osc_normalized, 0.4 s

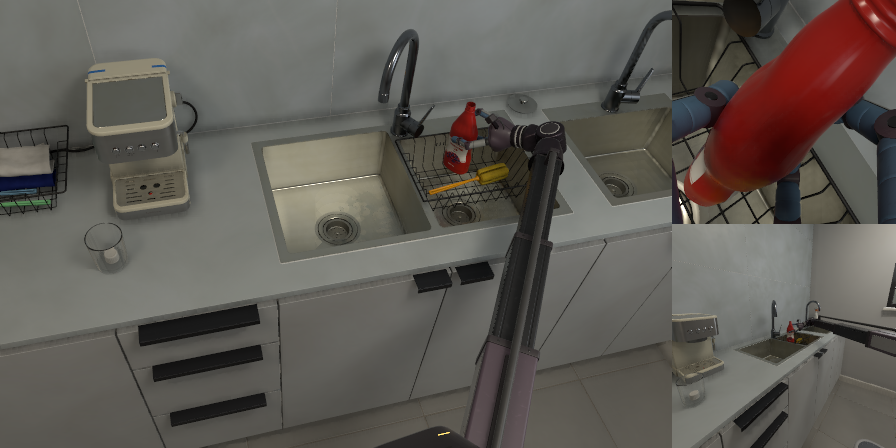R 1001 -396 58, 71 58 -39, 64 -76 3, 46, tips 0 -41 146, 22 17 145, -18 15 144. Camera -133 321 1140, 62 -20 -76, -25 -97 5

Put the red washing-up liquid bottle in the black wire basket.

[0.000, 0.000, -0.070, 0.017, -0.021, 0.000, 0.56, 0.000, 0.000, 0.000, 0.000, 0.000, 0.000, 0.000, 0.000, 0.000]
